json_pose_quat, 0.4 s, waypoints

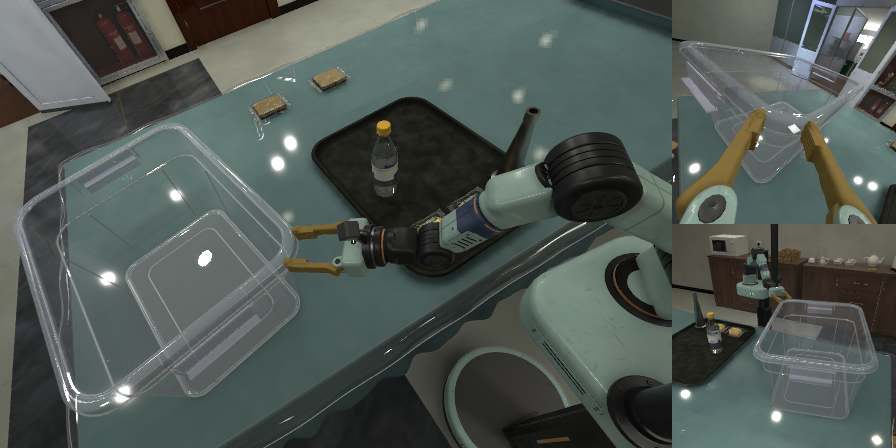R 341 459 283, 51 84 -16, 86 -52 1, 46. Camera 21 449 756, 58 -11 -81, -38 -91 -14
{"arm": {"position": [0.341, 0.459, 0.283], "rotation": [0.317, -0.661, -0.376, -0.567], "gripper": 0.046}}

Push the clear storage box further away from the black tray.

{"arm": {"position": [0.352, 0.474, 0.282], "rotation": [0.317, -0.661, -0.373, -0.569]}}
